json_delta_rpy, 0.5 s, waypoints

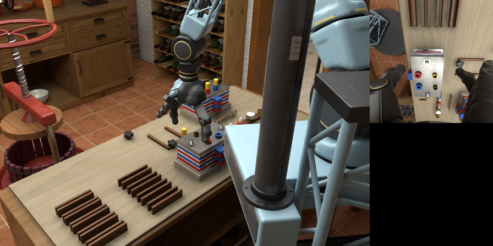R 493 279 185, 0 0 -100, 82 58 0, 125, tips 0 -76 176, 30 121 160, 0 72 178, -30 124 158. Base. Camera -529 393 810, 86 -8 -51, -10 -99 -1

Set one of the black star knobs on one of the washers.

{"arm": {"position": {"x": 38.2, "y": 13.0, "z": 3.3}, "rotation": {"roll": 0.6, "pitch": -1.1, "yaw": -2.6}, "grip": 0.61, "thumb": {"thumb_x": 0.0, "thumb_y": 13.2, "thumb_z": -0.9}, "index": {"index_x": 0.0, "index_y": 4.1, "index_z": -3.8}, "middle": {"middle_x": 0.0, "middle_y": -22.1, "middle_z": 0.0}, "ring": {"ring_x": 0.0, "ring_y": 2.2, "ring_z": -1.4}}}
